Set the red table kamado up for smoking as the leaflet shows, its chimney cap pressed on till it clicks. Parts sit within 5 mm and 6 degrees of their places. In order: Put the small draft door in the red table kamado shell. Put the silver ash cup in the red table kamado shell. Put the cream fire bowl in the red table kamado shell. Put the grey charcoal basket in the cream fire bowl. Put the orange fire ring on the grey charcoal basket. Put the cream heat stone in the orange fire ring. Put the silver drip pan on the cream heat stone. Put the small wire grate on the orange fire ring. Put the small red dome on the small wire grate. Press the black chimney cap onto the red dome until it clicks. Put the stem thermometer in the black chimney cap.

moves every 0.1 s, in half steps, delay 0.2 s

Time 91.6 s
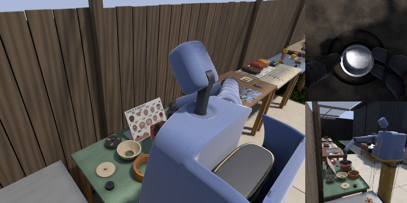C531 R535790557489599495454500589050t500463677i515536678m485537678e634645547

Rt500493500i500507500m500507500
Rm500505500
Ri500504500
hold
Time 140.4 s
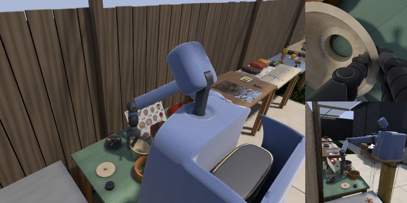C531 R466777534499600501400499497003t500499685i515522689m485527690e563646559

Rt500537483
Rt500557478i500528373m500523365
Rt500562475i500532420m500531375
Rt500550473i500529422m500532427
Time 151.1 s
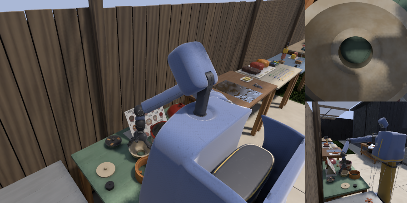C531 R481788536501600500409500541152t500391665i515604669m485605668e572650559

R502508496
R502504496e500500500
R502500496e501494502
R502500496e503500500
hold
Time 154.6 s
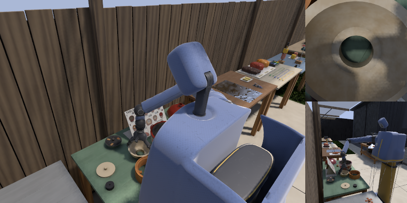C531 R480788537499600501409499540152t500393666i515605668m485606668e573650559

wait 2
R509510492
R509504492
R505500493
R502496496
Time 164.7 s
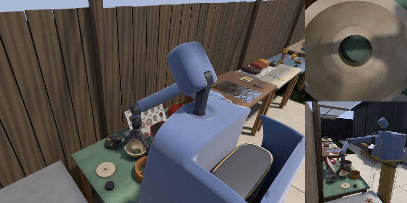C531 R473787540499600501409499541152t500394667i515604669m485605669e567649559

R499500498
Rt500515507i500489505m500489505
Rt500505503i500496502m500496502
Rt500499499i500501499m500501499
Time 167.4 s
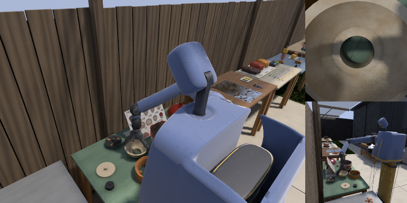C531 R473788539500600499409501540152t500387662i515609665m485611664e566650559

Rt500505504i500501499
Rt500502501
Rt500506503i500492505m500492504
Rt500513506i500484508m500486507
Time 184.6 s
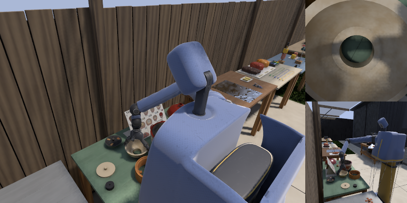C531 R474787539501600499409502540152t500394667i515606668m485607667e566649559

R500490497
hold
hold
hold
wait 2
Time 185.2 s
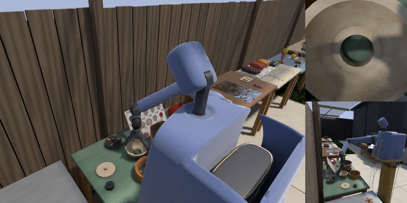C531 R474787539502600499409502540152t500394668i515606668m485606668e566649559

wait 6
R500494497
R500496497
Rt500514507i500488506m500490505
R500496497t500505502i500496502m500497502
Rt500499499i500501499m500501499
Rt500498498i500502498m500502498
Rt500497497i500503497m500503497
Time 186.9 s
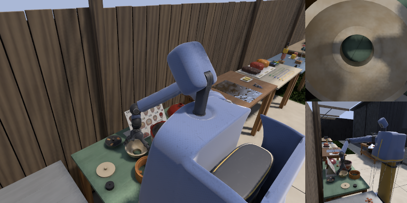C531 R474787539501600499409502540152t500390664i515610665m485611664e566649559

hold
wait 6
R499494496
R501492494t500506505i500495503m500496502
Rt500507506m500495503
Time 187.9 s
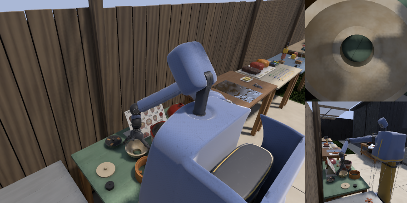C531 R474787539501600499409502541152t500383659i515616662m485615662e566649559

Ri500495503m500495503
Rt500506505i500496503m500495503
Rt500506505i500495504m500495504
Rt500506504i500494504m500495504
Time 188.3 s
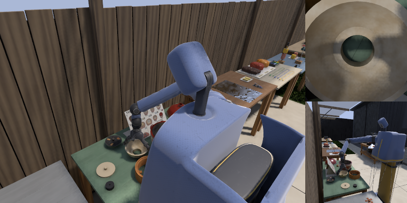C531 R474787539501600499409502541152t500390665i515610665m485610665e566649559

Rt500507505i500494505m500499502
Rt500504502i500498501m500498501
Rt500506504i500497502m500496502
Rt500509504i500494502m500493503
Rt500510505i500493504m500493504
Ri500493503
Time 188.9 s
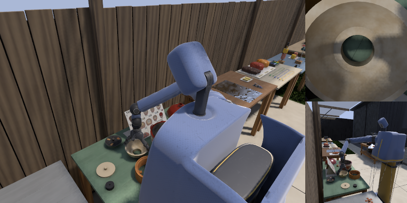C531 R474786539502600499409502541152t500395669i515607667m485608667e566649559

R500498497501500502500
Rt500509505
hold
hold
R499500496
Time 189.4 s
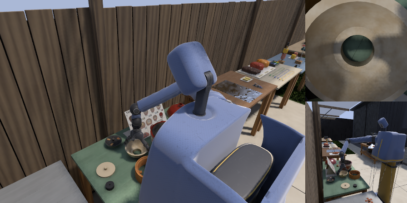C531 R474786539501600500409501541152t500395669i515607667m485608667e566649559

R499502496
hold
R500504497
R500506497
hold
R500506497
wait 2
R500508497t500513506i500492505m500491504
R500510497t500513507i500491505
R500510497t500514507
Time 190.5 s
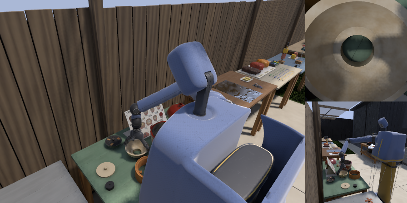C531 R474787539501600500409501541152t500394668i515607667m485608667e566649559

R500510497
hold
R500510497
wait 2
R500512497t500518509i500488506m500489506
R500514497t500519509m500488506
Rt500520510i500487507
R502514496
R502516496
hold
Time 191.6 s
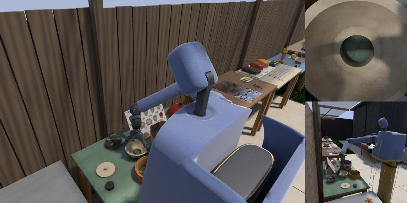C531 R474787539501600499409502540152t500394668i515606668m485607667e565649559

hold
R502516496t500523510i500485507m500486507
R502518496t500525511i500484508m500484508
Ri500483508
R502518496
hold
R502520496
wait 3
R502516496
R502514496
R502510496
R502506496
R502504496
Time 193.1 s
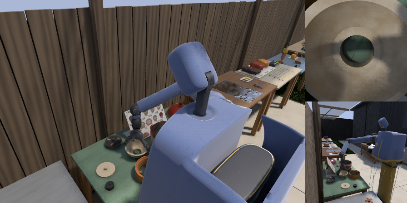C531 R474787539501600499409501540152t500394668i515606668m485606667e566650559

R501502494
R499500496
hold
hold
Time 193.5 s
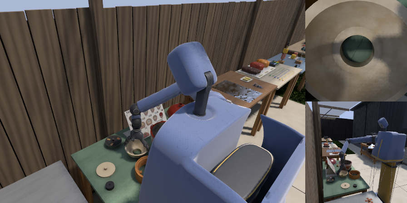C531 R474787539501600499409502540152t500394668i515606668m485606667e566650559

R500498497
hold
R499496496
hold
R499494496
hold
R500492497
hold
R500492497
R500490497
hold
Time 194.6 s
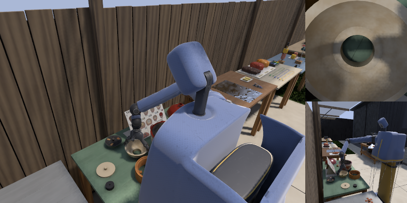C531 R474787539501600500409501540152t500395668i515606668m485607667e566649559

hold
R499488498
hold
hold
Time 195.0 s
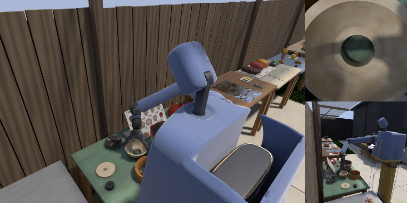C531 R474787539501600500409501541152t500395668i515606668m485607667e566649559

R500490497
hold
Rt500522510i500482508m500483508
hold
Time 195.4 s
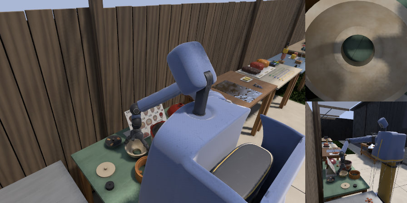C531 R474786539501600500409501540152t500396669i515606668m485606667e567649559

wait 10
R500498497
R500502497
R500506497
R502510496e500502500
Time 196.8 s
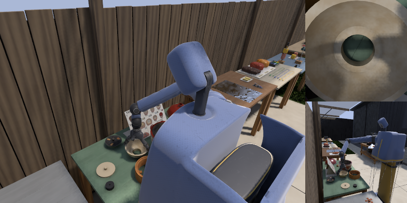C531 R474786539501600500409502540152t500395669i515606668m485606668e566649559

R503514495e502508499
R503518495e509516498
R506522495t500524510i500483508m500484508e512516498
R508524494
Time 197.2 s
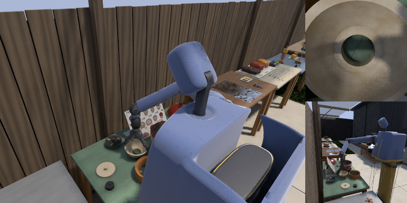C531 R473787539502600499409502540152t500396669i515606667m485607667e564649559

R508526494
R509526492502500506500
R509526495
R509524495
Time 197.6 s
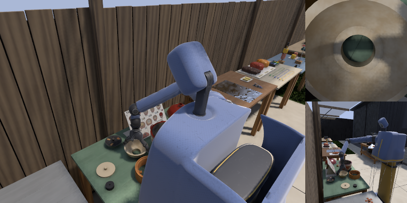C531 R473788539501600500409501541152t500396669i515608666m485609666e565650558

hold
hold
R507524496
R507528496
R509530495
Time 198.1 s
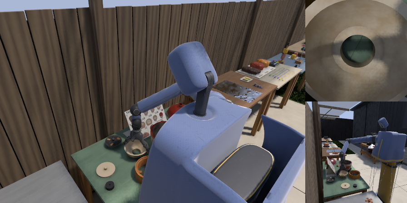C531 R473788539500600500409500541152t500396668i515608666m485609666e566650559

R509532495
R506530495
hold
hold
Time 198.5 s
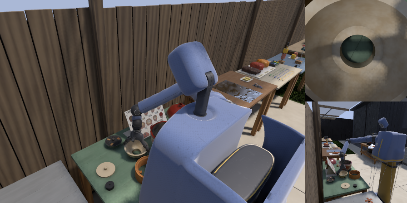C531 R473789539498600501409498541152t500396668i515609665m485609665e567651558

R506530495
R507532496
R507536496
R507538496
hold
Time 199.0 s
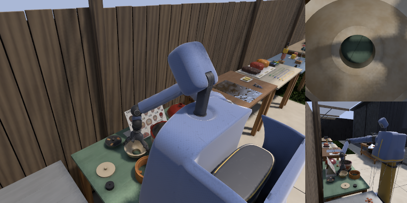C531 R473790539499600500409499541152t500395668i515609665m485609665e566651558

hold
hold
R511530494
R511526494
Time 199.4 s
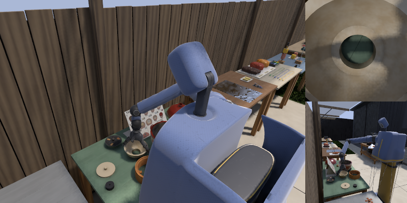C531 R472790539500600500409500541152t500395667i515610665m485610665e565652558

R511522494
R511518494
R509514495
R508510494
R508506494
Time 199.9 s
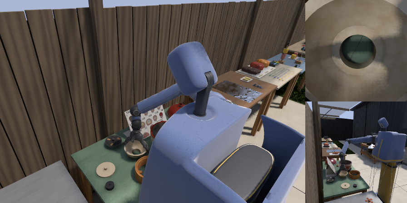C531 R473790539500600500409500541152t500395667i515610665m485610665e566652558

R506504495
R506502495
R505500496
R505500496
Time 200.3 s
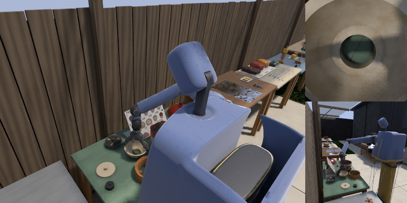C531 R473790539500600500409500541152t500395668i515610665m485610665e566651558

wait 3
R502498496
R502496496
hold
R500494497
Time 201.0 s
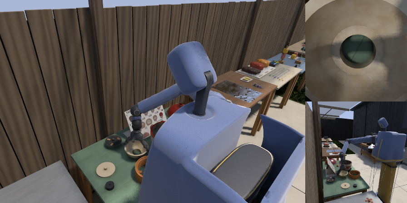C531 R474790539500600500409500541152t500395668i515610665m485610665e567651558

hold
R500492497e496494501
hold
hold
R500490497
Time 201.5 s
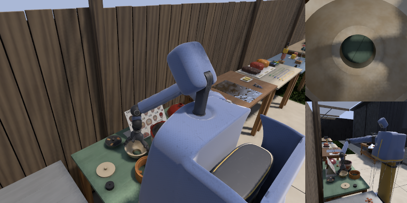C531 R474790539500600500409500541152t500395668i515610665m485609665e566650559

hold
R499488498
hold
hold
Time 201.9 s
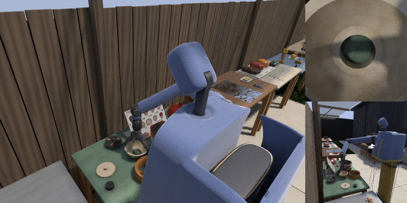C531 R474789539500600500409500541152t500395668i515610665m485609665e566650559

R500490497
hold
R500490497
hold
hold
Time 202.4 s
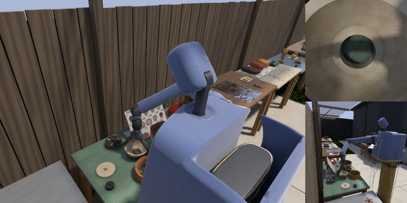C531 R474789539500600500409500541152t500395668i515610665m485609665e567650559

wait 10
R500480497
R500472497
R499476498
R499478498
hold
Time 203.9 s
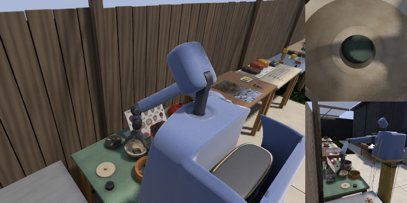C531 R474786539500600500409500541152t500395668i515610665m485609665e567649559

hold
hold
hold
R500490497
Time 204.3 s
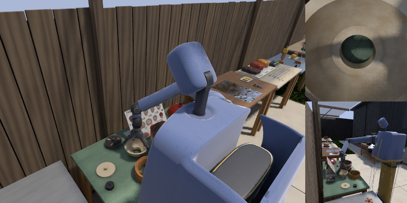C531 R474785539500600500409500541152t500395668i515610665m485609665e567648559

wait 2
Ri500481510
hold
R499488496
R499484496
R500476497
R500472497
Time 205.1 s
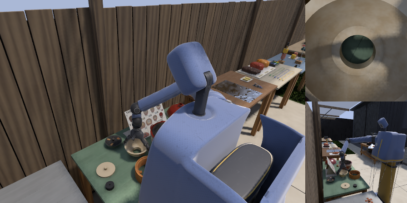C531 R474784539500600500409500541152t500395668i515610665m485609665e567648559

R500466497
R500462497
R500456497
R500454497e498480501
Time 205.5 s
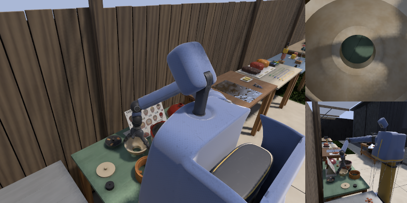C531 R474779539500600500409500540152t500395668i515610665m485609665e569645560

R499454498e500474503
R500456497
R500456497
R499452498
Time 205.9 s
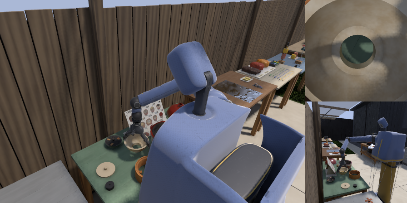C531 R474771539500600500409500541152t500395668i515610665m485609666e570640560

R500454497
R500454497
R497454497
R499454496
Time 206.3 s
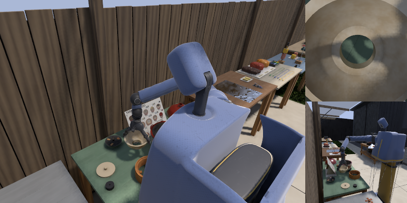C531 R474763539500600500409500541152t500395668i515610665m485609666e572636561

R500456497e503480500
R499454498e498476501
R499454498e498474501
R502456496e500464503
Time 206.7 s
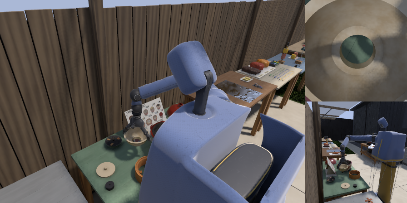C531 R474755539500600500409500540152t500395668i515610665m485609666e572633561

R499450498
R502466496t500513505i500488505m500490504
R500470497t500518506i500482508m500483508e500470500
R500472497t500483494i500488503m500488503
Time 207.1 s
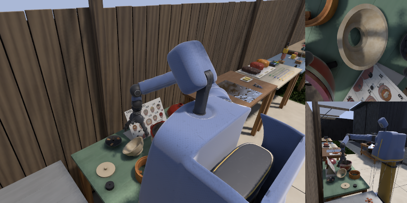C531 R474746539500600500409499540150t500418679i515591675m485591675e573624561

R499480498t500485496i500491502m500490502
Rt500490495m500497499
Rt500504499i500497499m500497499
Ri500496500m500495500
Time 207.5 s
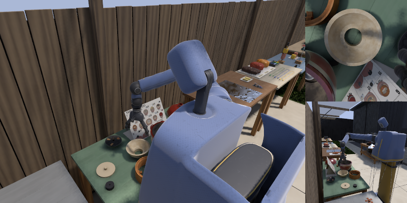C531 R474742539500600500409500541147t500409676i515579679m485579678e573620561

Rt500506500i500496500m500495500
Rt500506500i500495500m500495500
Rt500506500m500495500
Rt500505500i500496500m500495500
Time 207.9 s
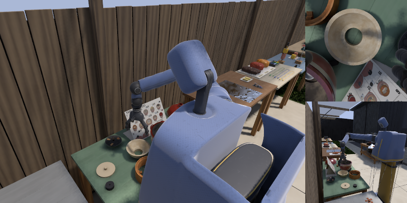C531 R474742539500600500409500541135t500417676i515575678m485574678e573620561

Rt500505500i500495500m500495500
Rt500505500m500495500
Rt500505500i500495500m500494500
Rt500504500i500495500m500494500
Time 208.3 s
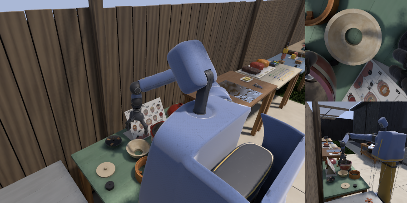C531 R474742539500600500409500541121t500425677i515569678m485568678e573620561

Rt500504500i500495500m500494500
Rt500504500i500495500m500494500
Rt500505500i500495500m500494500
Rt500505500i500495500m500494500
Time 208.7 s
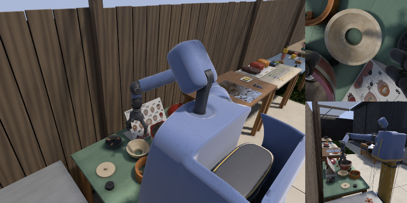C531 R474742539500600500409500541110t500430677i515563678m485561678e573620561

Rt500505500i500495500m500494500
Rt500505500i500495500m500494500
Rt500505500i500495500m500495500
Rt500505500i500495500m500495500
